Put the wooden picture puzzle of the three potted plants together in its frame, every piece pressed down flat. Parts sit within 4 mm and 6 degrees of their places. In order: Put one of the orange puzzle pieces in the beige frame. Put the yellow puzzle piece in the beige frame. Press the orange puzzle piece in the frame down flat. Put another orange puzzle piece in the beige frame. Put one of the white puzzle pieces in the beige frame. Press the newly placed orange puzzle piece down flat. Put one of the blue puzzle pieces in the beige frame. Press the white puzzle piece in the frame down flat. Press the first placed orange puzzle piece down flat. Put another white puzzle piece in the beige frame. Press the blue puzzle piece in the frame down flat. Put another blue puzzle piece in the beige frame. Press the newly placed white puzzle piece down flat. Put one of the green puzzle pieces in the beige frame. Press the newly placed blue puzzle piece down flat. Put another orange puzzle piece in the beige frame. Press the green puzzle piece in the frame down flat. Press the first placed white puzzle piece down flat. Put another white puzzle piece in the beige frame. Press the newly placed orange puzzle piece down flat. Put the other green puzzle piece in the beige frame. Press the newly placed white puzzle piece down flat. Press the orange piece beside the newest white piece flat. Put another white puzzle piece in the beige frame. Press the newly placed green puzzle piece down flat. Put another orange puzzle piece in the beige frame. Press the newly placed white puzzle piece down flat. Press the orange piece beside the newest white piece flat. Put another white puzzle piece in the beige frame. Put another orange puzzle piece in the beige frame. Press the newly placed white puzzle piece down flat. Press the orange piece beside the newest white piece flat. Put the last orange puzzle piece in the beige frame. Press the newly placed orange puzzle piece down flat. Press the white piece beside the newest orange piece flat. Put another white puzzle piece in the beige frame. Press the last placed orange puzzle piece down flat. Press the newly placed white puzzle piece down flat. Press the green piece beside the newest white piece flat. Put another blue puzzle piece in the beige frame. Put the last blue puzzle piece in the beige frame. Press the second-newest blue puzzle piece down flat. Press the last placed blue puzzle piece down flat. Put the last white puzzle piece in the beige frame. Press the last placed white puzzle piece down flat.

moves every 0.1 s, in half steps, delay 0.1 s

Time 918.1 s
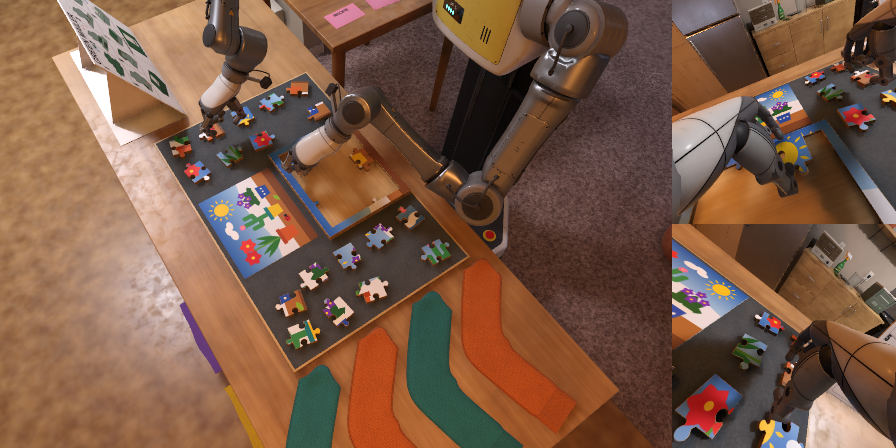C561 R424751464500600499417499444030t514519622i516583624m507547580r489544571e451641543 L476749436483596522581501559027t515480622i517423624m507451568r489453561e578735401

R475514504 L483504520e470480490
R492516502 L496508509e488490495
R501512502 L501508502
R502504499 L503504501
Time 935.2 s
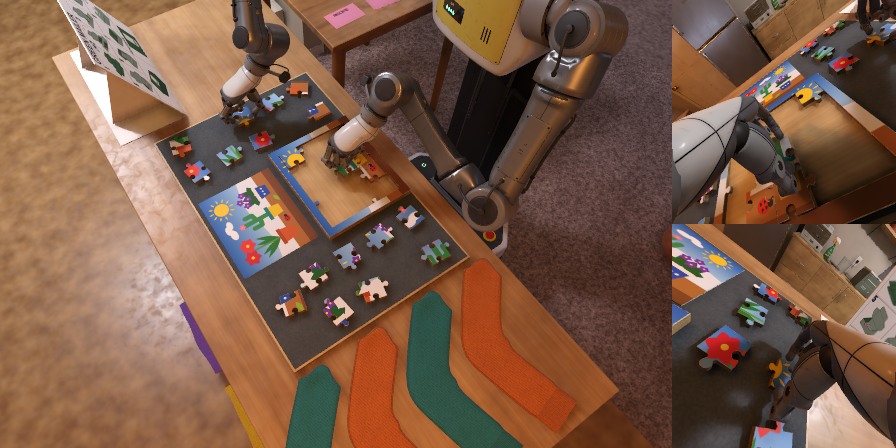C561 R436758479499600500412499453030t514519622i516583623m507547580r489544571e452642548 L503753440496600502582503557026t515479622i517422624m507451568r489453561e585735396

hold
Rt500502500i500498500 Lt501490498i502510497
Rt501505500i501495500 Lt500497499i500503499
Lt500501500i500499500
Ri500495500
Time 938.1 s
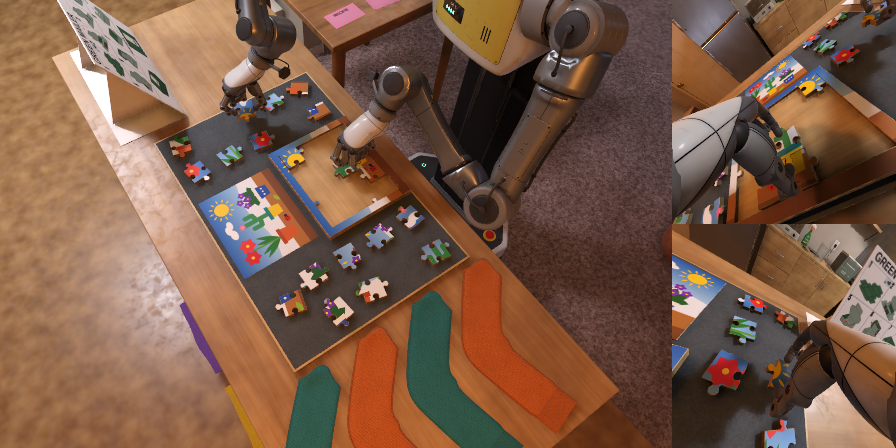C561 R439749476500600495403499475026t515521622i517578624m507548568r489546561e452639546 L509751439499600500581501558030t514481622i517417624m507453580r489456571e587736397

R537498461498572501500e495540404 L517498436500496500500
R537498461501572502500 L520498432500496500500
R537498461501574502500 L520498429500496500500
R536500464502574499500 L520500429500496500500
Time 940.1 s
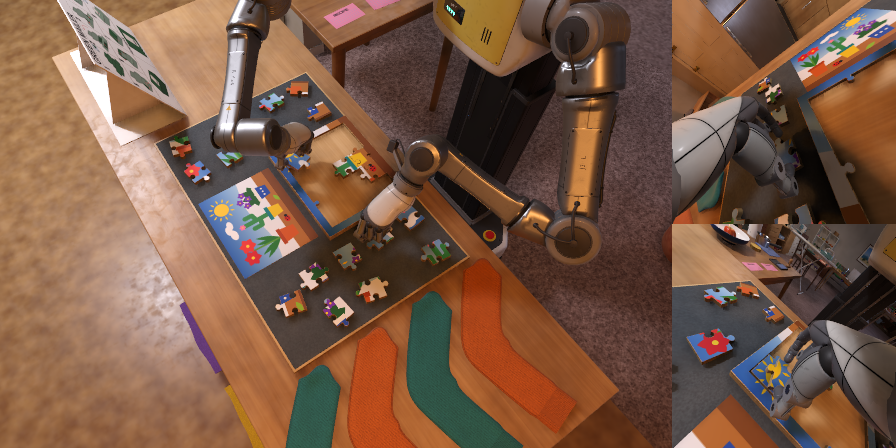C561 R472749439496600506568498573026t515521622i517578624m507548568r489546561e462670493 L521755391500600499575501567030t514481622i517417624m507453580r489456571e619723371

R514504488497532499500
R508506494497520499500
R504508498
R503508501
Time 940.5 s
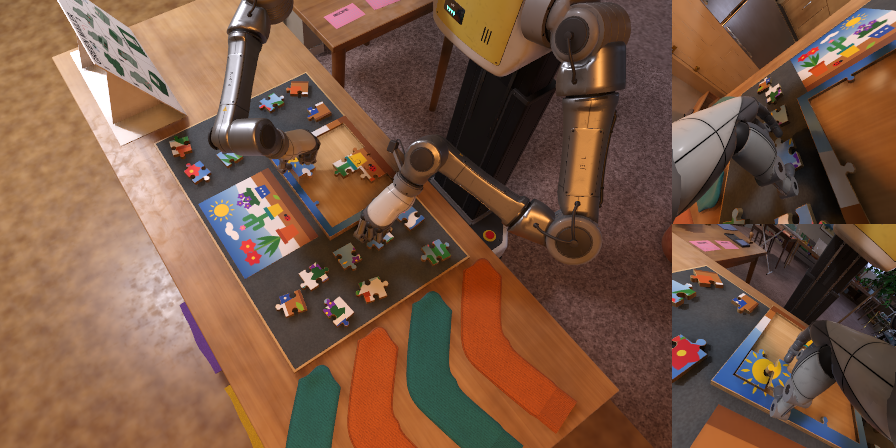C561 R475750436498600506584498554026t515521622i517578624m507548568r489546561e462674494 L521755391500600499575501567030t514481622i517417624m507453580r489456571e619723371

hold
hold
hold
hold
hold
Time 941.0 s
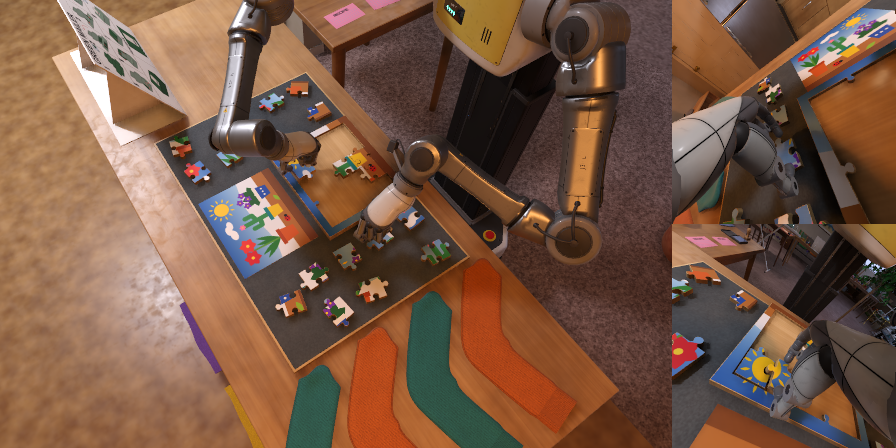C561 R476751436498600506585499553026t515521622i517578624m507548568r489546561e462674494 L521755391500600499575501567030t514481622i517417624m507453580r489456571e619723371

R500500504 L500498504
R498500505 L498498505
hold
R500498504
hold
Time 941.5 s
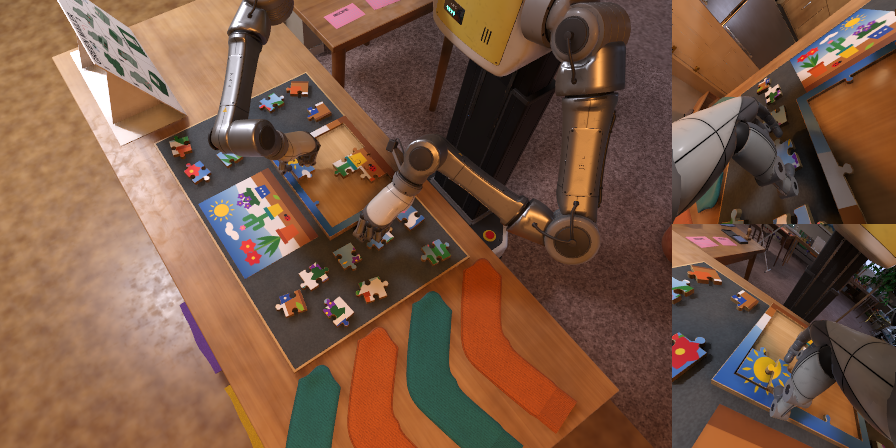C561 R475751436498600506585499553026t515521622i517578624m507548568r489546561e462674495 L521755391500600499575501567030t514481622i517417624m507453580r489456571e619723371

hold
R503498501502502499500 L502504504
R504500500503504501500 L502512504
L502514504
R502502504 L501512502
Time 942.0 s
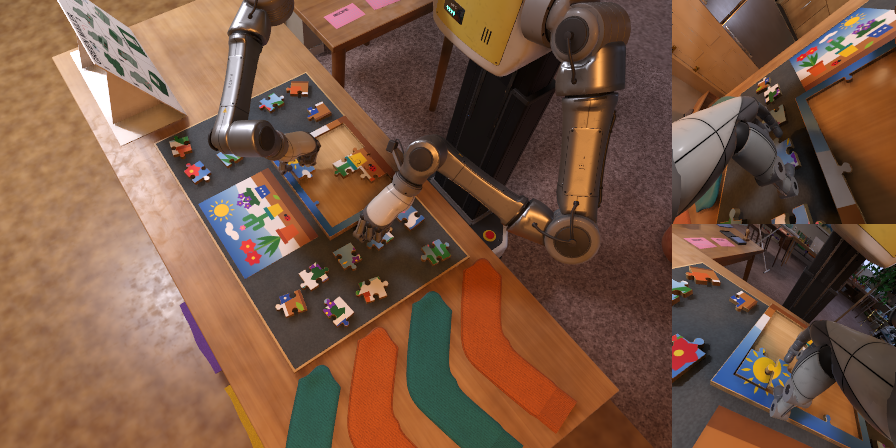C561 R476751436498600507585498552026t515521622i517578624m507548568r489546561e463675494 L521756391500600499575501567030t514481622i517417624m507453580r489456571e619723371

R500504504
R502508504
R501512502
R501512502
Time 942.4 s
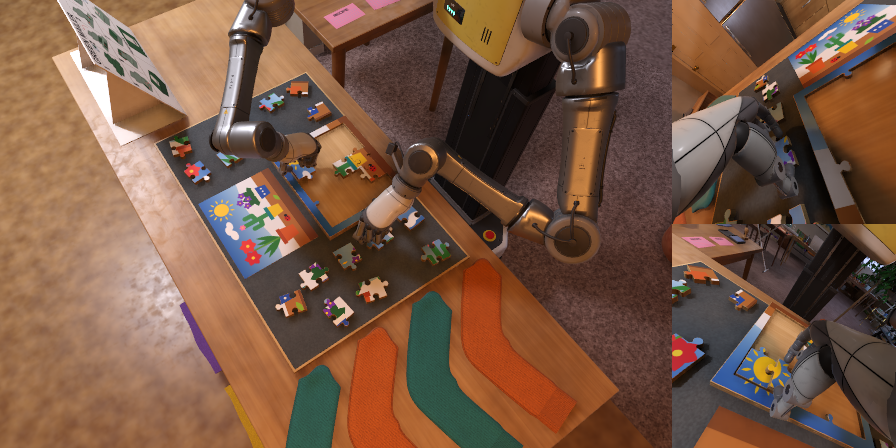C561 R476753436498600507586498552026t515521622i517578624m507548568r489546561e463675494 L521758391500600499575501567030t514481622i517417624m507453580r489456571e620724372

hold
R502502504
hold
hold
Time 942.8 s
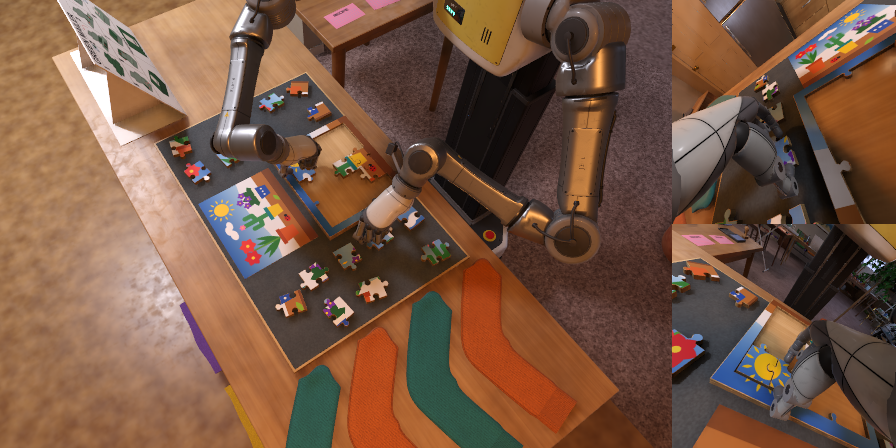C561 R476755436498600507586498552026t515521622i517578624m507548568r489546561e463676494 L521758391500600499575501567030t514481622i517417624m507453580r489456571e620724372

Rt503510499i501490497r500500499 Lt500499500i500501500
Rt501503500i500497499r500500499 Lt501495500i500505500
Rt500499500i500501500r500500501
Rr500500501 Li500504500
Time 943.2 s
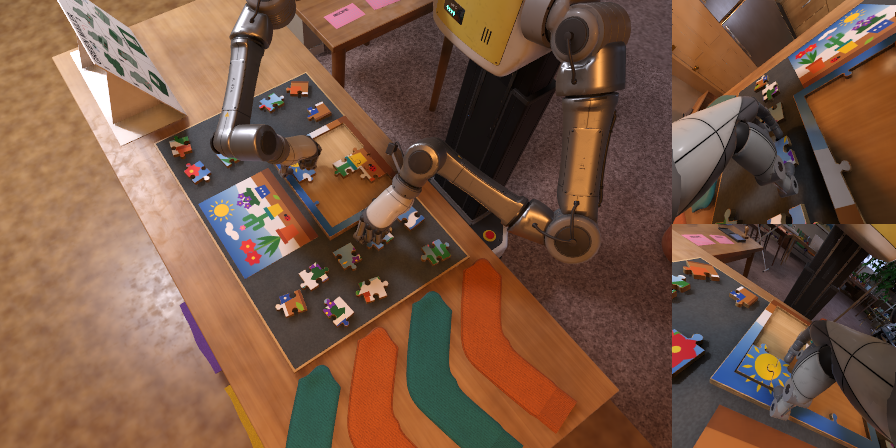C561 R476755436498600507586498552026t515521623i517578624m507548568r489546560e463677494 L521758391500600499575501567026t515478622i517420624m507453580r489456571e620724372

Rt500498500i500502500 Lt500500499i501503499
Rt499497501i499504500m500499504r500499503 L501500502t500497499i501506498m500500498r500500498
Rt500498500m500499506r500499506 Lm500500497r500500497
R501498502t500499499m500500506r500499506 Lt500494499i500506498m500500496r500500497
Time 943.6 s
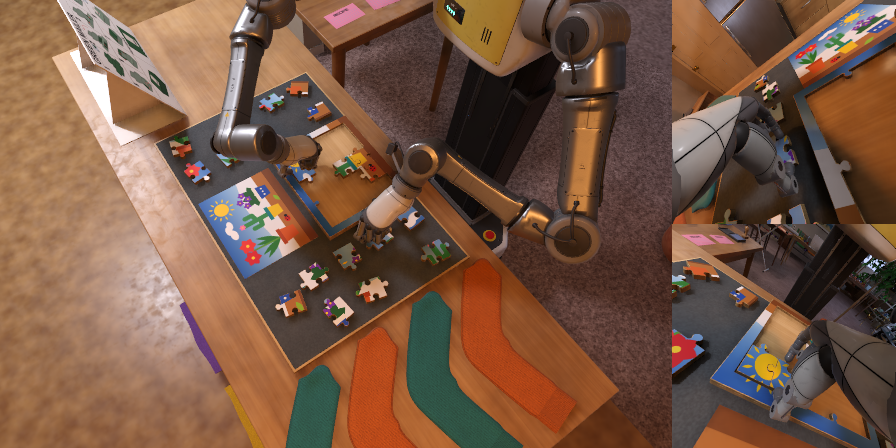C561 R476755436498600507586498552029t514519623i517582624m507547570r489545563e463676494 L521758391500600499575501567026t515479622i517422623m507453579r489456570e620724372

R501496502m500500507r500499505 Lt501493499i501507498m500500497r500500497
R497490499m500500506r500499504 L501496502t500492499i501508498m500500497r500499497
R494484496499500498500r500499503 L501492502t500491499m500500497r500499497
R484486486492500497500 L501484502i501509498m500500497r500499497
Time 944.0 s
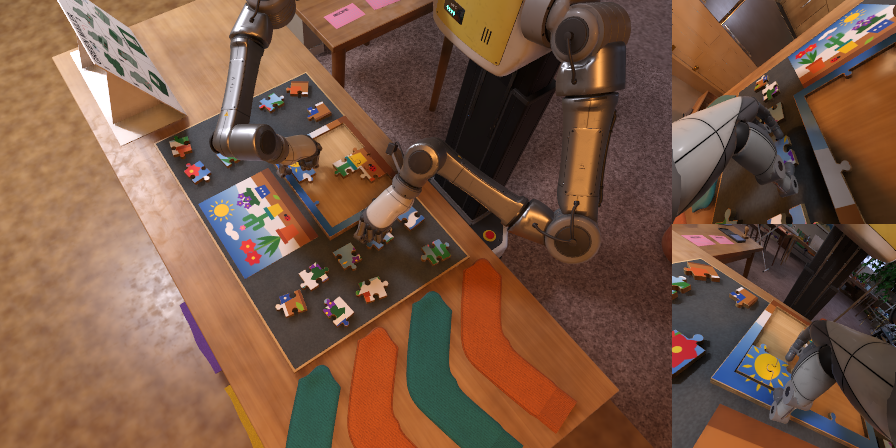C561 R475754436498600507586498552030t514519622i516583624m507547579r489544570e463676494 L521758391500600499575501567026t515479622i517422623m507453575r489456566e620724372

R478494478487498496500m500500501 L502476504t501489498i502510497m500500497
R481502480489498496500 L502468504t501489498i502512497m500499497r500499498
R491508491495500498500 L501466502t501488497r500499498
R499510498 L501476502t501487497i501513496m500499498r500499498
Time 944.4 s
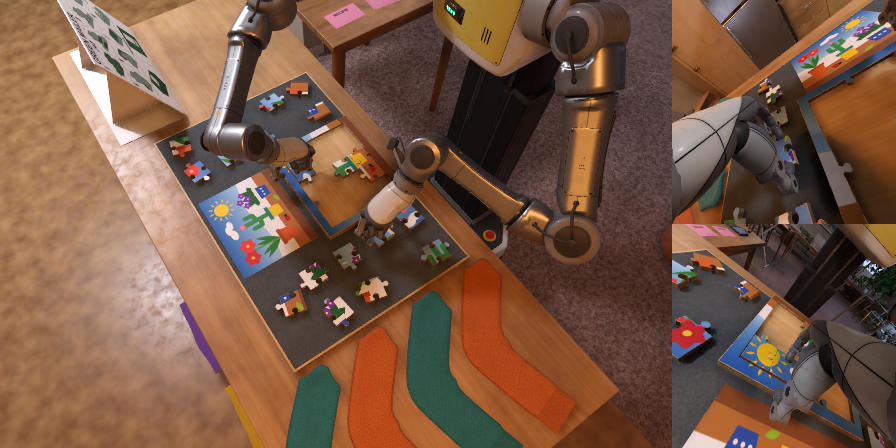C561 R472753431501600501585499552030t514519622i516583624m507547580r489544571e464676492 L521753391499600499575501567026t515479623i517422624m507452571r489455563e619723371

R501508502 L501490502500500500500
hold
R502502504500500500500
Lt501487497i502513496m500500499r500499499
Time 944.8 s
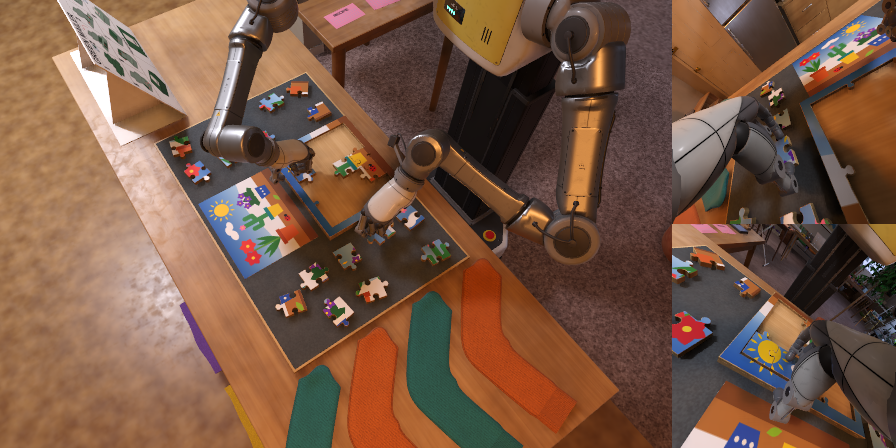C561 R472754431501600500585499552030t514519622i516582623m507547580r489544571e464677492 L521751391499600499575501567026t515479622i517422624m507452569r489454561e618722370

R499502503
Ri500501500
hold
R502500504 L498496505
R502492504 L490490516
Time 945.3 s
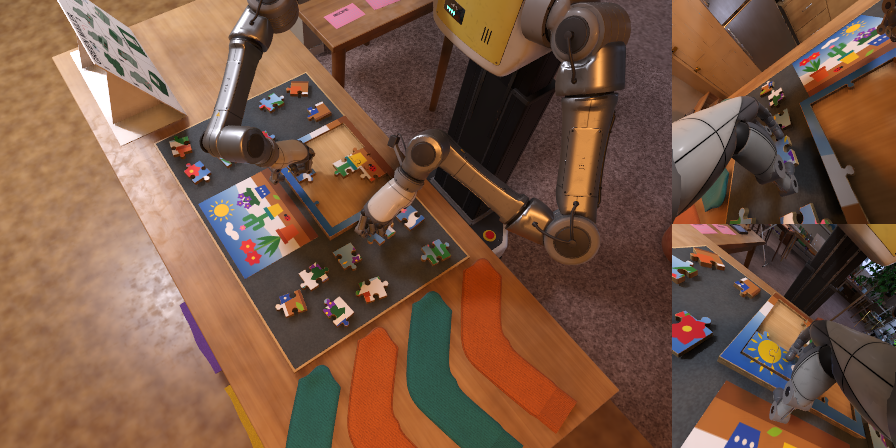C561 R471754431501600501585499552030t514518622i516583623m507547580r489544571e465677492 L521751391499600500575501567026t515479622i517422624m507452568r489453560e618722370

R498484505 L480484532501502502500e462506505
R488478517500502500500 L463486556501504502500e438514515
R478480536500504500500 L449492577e416524533
R459488561500508500500 L438498596500506500500e401528548
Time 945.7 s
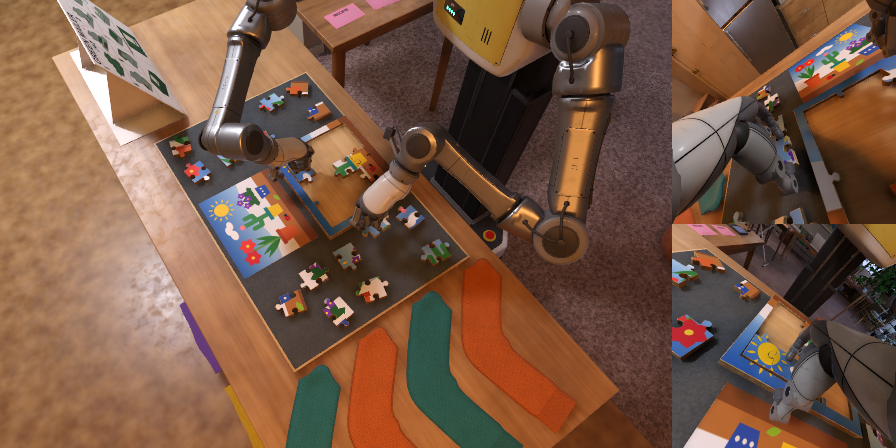C561 R471752432501600501586499552030t514518622i517583623m507547580r489544571e463676493 L517749397498600500575501566026t515479622i517422624m507452568r489453560e611724372

R441494583500510500500 L431498604500506500500e395524555
R429498598500512500500 L429498607500508500500e394518560
R425498605500512500500 L429496607500508500500e398512565
R435502593500512500500 L430496607501506502500e402508567
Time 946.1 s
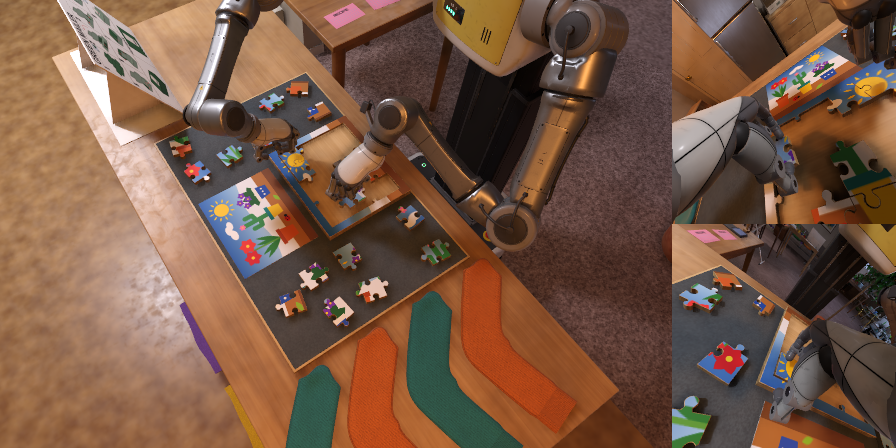C561 R459751447500600500589500546030t514518622i517583623m507547580r489544571e457673508 L503749417499600500578501563026t515479622i517422624m507452568r489453560e591729383

R449506573500510500500 L435496602501506502500e411502567
R468514547 L445498586501506502500e427498559
R482516527 L457498566e446494547
R495516512502502499500 L472504543503504501500
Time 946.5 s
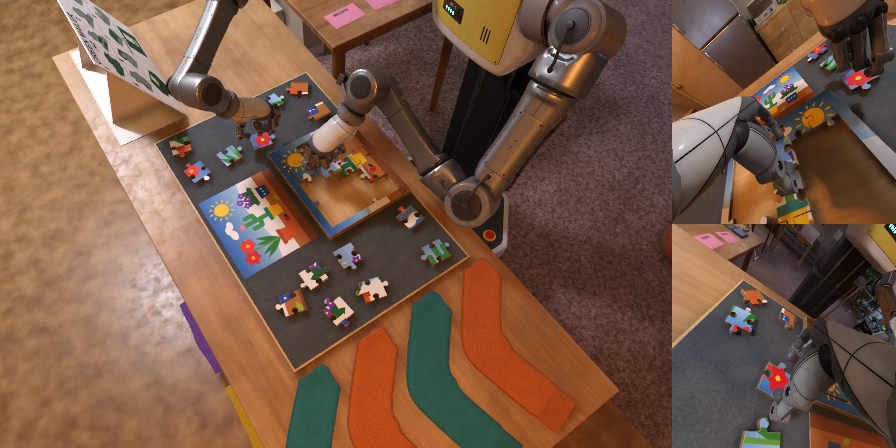C561 R448752462501600500592500540030t514518622i517583623m507547580r489544571e454672521 L490749437499600500581501559026t515479622i517422624m507452568r489453560e572730397

R502512504 L486506525
R504506500501500502500 L496508511
L502506504
L502504499
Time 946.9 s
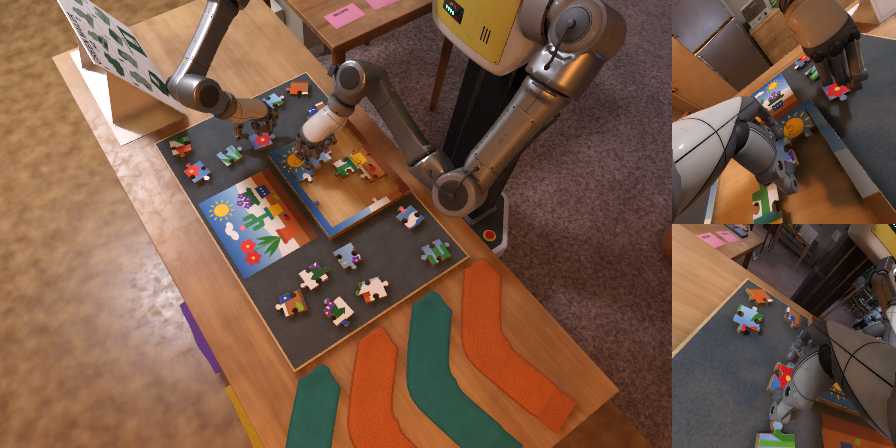C561 R447755464501600500592499539030t514518622i517583623m507547580r489544571e454674522 L485750444499600501582501558026t515479622i517422624m507452568r489453560e568730401

hold
hold
hold
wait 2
R504496496 L505498497
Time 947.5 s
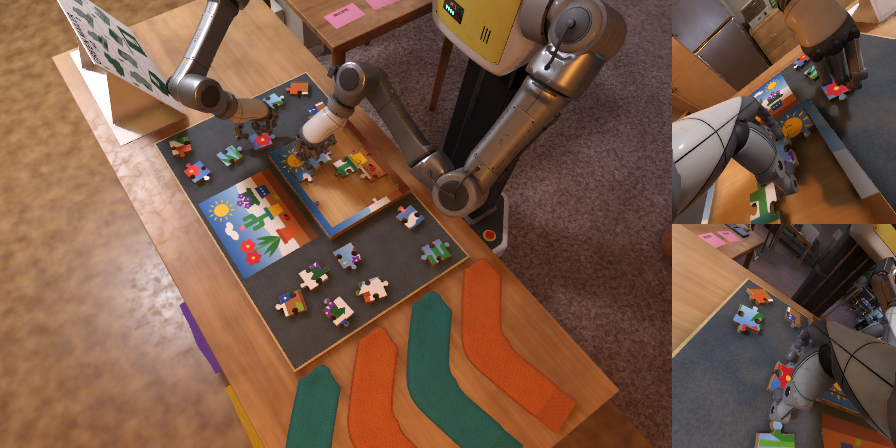C561 R447755464500600500592499540030t514518622i517583623m507547580r489544571e454674522 L485751444498600501582501558026t515479622i517422624m507452568r489453560e568730401

hold
hold
L504498498
hold
hold
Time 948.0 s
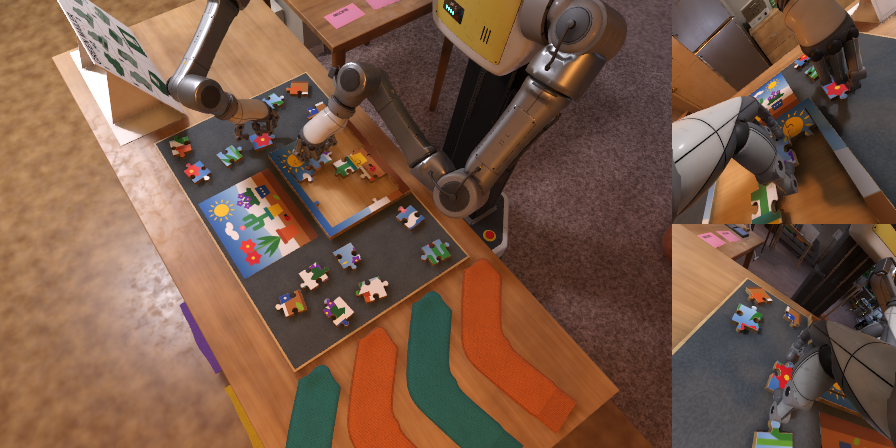C561 R447755463500600500592499540030t514518622i517583623m507547580r489544571e454674521 L485751443498600501582501558026t515479622i517422624m507452568r489453560e569730401

R504504500 L503500501
R505512502 L503502501500498500500
R505514502 L502508499
R504512500 L502510499
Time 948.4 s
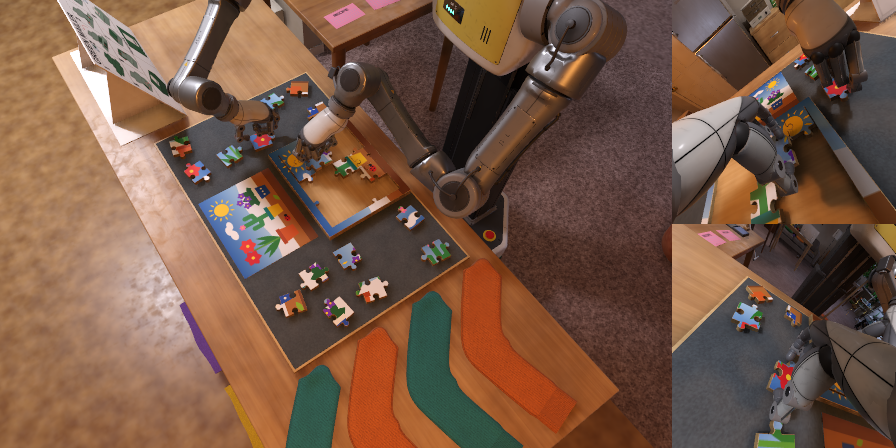C561 R447757464501600500592499540030t514518622i517583623m507547580r489544571e454675521 L485752444498600501581501558026t515479622i517422624m507452568r489453560e569730401

L504510498
L504506500
hold
hold
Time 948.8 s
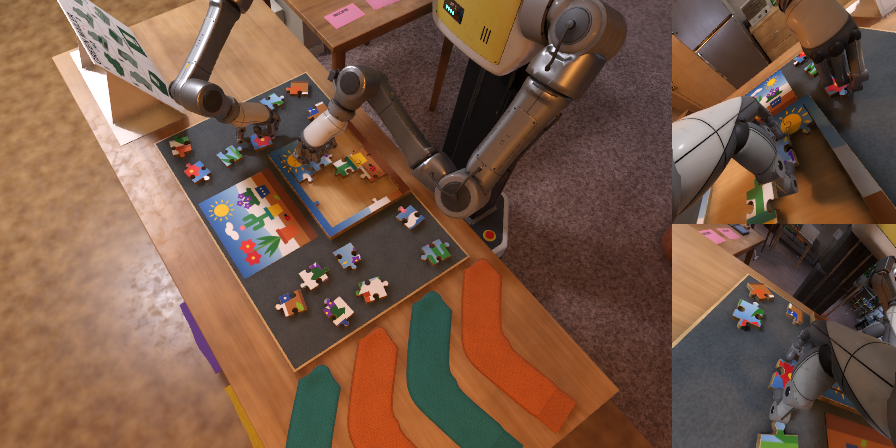C561 R448758464500600500592499540030t514518622i517583623m507547580r489544571e455676521 L485754443498600501581501558026t515479622i517422624m507452568r489453560e570731401

hold
Rt500503500i500497500 Lt501493499i501507498
Rt501505500i501495500 Lt500499500i500501500
Lt500501500i500499500
Rt500499500i500496500
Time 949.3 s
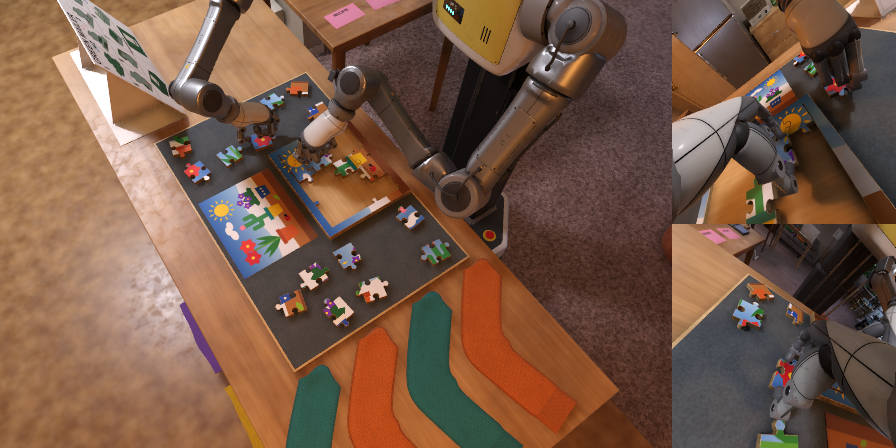C561 R448758464500600500592499540026t515521622i517580623m507547580r489544571e455676521 L485754444498600501581501558026t515479623i517422624m507452568r489453560e570731401

Rt500502499i500497499m500500499 Lt500502500i500498500
Rt500503499i500496499m500500497r500500498 Lt499503501i499496500m500501505r500502505
Rt500506499i500496499m500500496r500500497 Lt500502500m500502508r500503507
Ri501495499r500500497 Lm500501508r500503507
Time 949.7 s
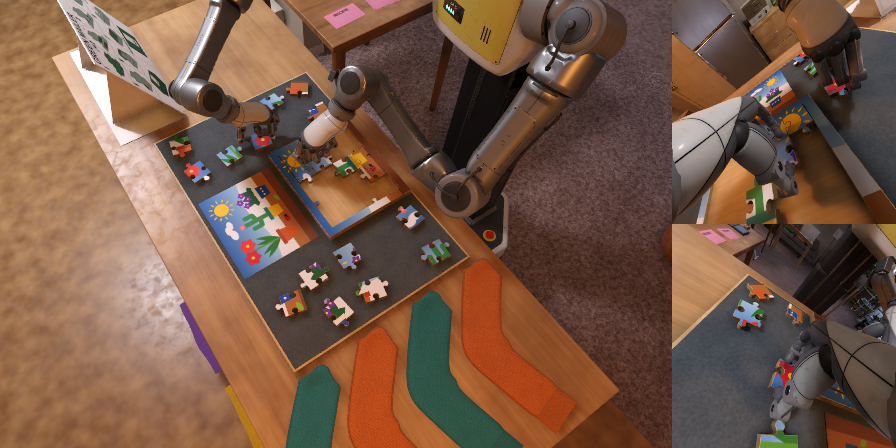C561 R448758464500600500592499540026t515521622i517578623m507547578r489544570e455675521 L486754444498600501581501558030t514481623i516419624m507453571r489454563e570731401

Rt501507499i501494499m500500497r500500497 L504496500i500499499m500500506r500501505
R503496501t500508499i501493498m500500497r500500497 L507490501r500500504
R503490501t501509499i501492498m500500497r500501497 L515488504498500501500m500500502
R502480499t501509499i501491498m500500497 L530490507497500499500
